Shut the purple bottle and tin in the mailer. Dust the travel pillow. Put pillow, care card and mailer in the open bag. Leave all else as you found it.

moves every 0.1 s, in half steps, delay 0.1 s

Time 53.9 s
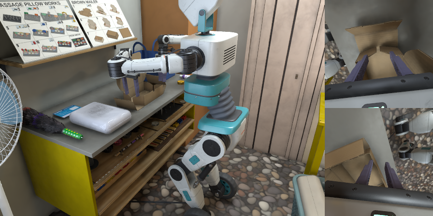C525 R496629641495598480550485415039e562572694 L448639605507599513412499548070e446573521

R540500556480532501504
R527504551481532503500e591502511
R514508549482532505504e572498503
R502512546484532504500
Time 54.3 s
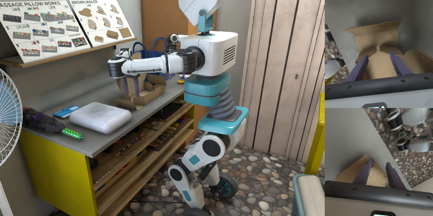C525 R505628653487594467529472408047e584573698 L448639605507599513412499548070e446573521

R494516544485532506503
R491516543484532508500
R491516543484534508504
R492516545486534507500
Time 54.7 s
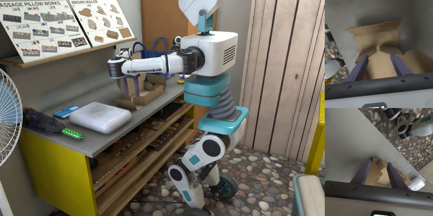C525 R504631662473588461508461408054e597574698 L448639605507599513412499548070e446573521

R492516545486532507503
R490516546486532507500
R485516544484534508500
R468516542486534507500
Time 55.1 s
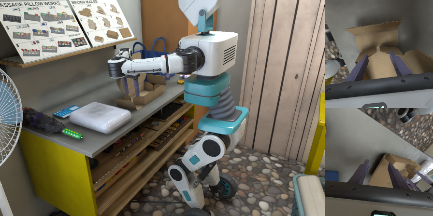C525 R503635672458581460488451414061e606575696 L448639605507599513412499548070e446573521

R446520539487534509500
R425522534487532509500
R416522530488532508500
R422522511491526509500e457518504
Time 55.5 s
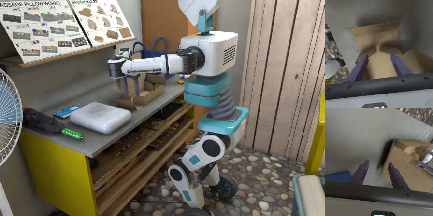C525 R492639681443574464471440425061e604578696 L448639605507599513412499548070e446573521

R433522488493518508500
R448514464494510505500
R463506450496504502495
R470494446502502499500
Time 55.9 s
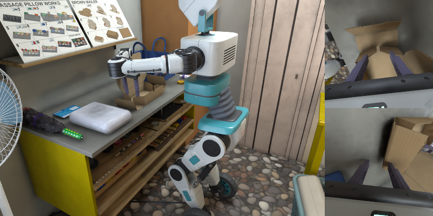C525 R478643679434568468464434434061e595582697 L448639605507599513412500548070e446573522

R473486449507500496490
R475484452514498493500
R478484457523500488500
R477486460529502487500
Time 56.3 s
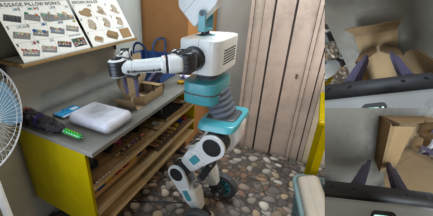C525 R471640668436571472462438431051e588581697 L448639605507599513412500548070e446573522

R476490467532504488500
R479498482533504490500e435482493
R485508492534504491500
R487514498535504493500
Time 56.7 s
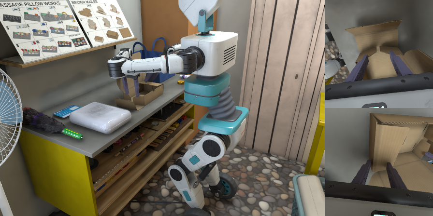C525 R467638661443581491456460420051e574577697 L448639605507599513412500548070e446573522

R488520499533502494500
R489524501534502496500
R491530505533504499500
R495536507531502504500
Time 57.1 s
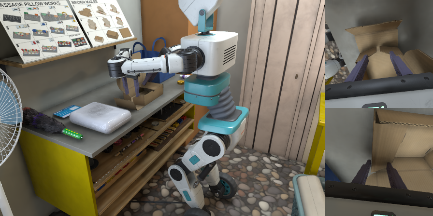C525 R464641661446583514453484413051e563577693 L448639605507599513412499548070e446573522

R501544515530502509500
R507542521523502515500e505528497
R509532522516500519500
R508520516508500512500
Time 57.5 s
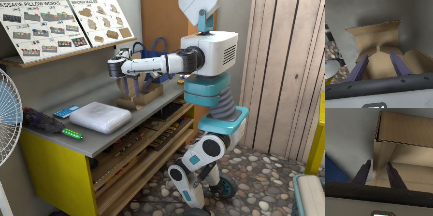C525 R464648663441574532452499412051e559583691 L448639605507599513412499548070e446573521

R504510507
hold
R499504503502500499460
R499502503500500500460
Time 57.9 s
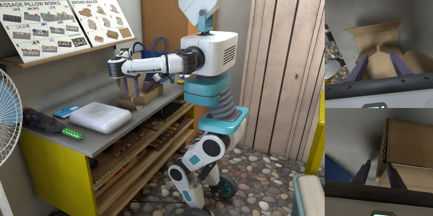C525 R465651665437569534452500412051e561585691 L448639605507599513412499548070e446573521

R499502503499500498460
hold
hold
hold
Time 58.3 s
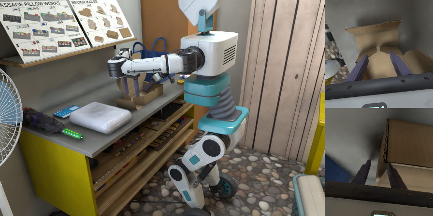C525 R465651665437570534452500412051e561585691 L448639605507599513412499548070e446573521

hold
R501502511503504501471
hold
R498502501509502509500
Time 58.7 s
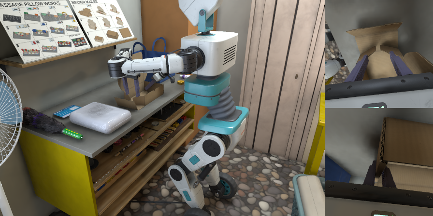C525 R466650666436569534452499412015e562585692 L449639605507599513412500548070e446573522

R500502500515500519500
R499508498513500520500
R497516495508502516500
R499522494507502514500
